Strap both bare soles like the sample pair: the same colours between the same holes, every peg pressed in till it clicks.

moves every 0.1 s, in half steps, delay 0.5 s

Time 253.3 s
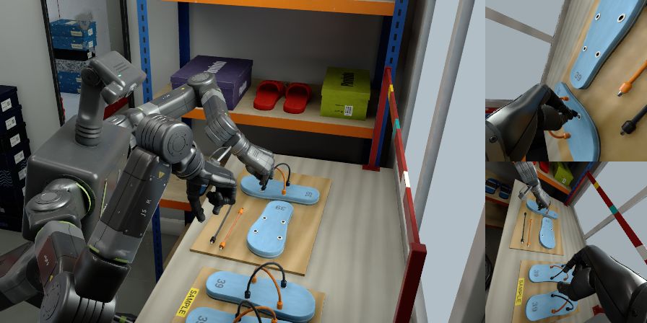C527 R488626446500600501572500570011t515529624i515565625m506544574r490540566l479539560e439638393 L520674562519588543409500542000t508453622i519457622m506456566r490458558l478458552e469625629

L498496500500500498500r500500502
L496490498502500498500m500500501
L495484493506500497500r500501501
L493480491509500495500
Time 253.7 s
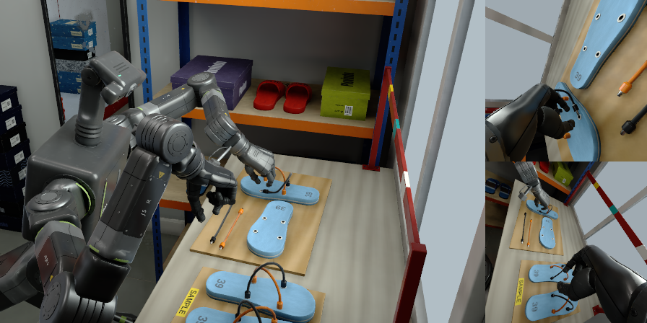C527 R488626446500600501572500570011t515529624i515565625m506544574r490540566l479539560e439638393 L520674562519588543409500542009t515471624i516436625m506457573r490459563l479461559e469625629

L493478489511500495500e511476477
L493474489511500495500e509476475
L493478489508500497500e508482481
Le503488488
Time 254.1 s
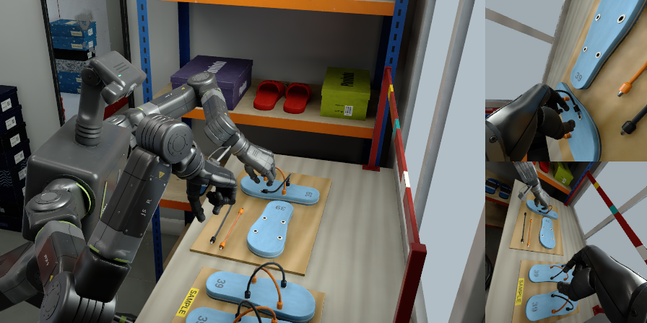C527 R488626446500600501572500570011t515529624i515565625m506544574r490540566l479539560e439638393 L520673562520588544409500541011t515471624i515435625m506456574r490459565l478461560e469625629

hold
hold
hold
hold
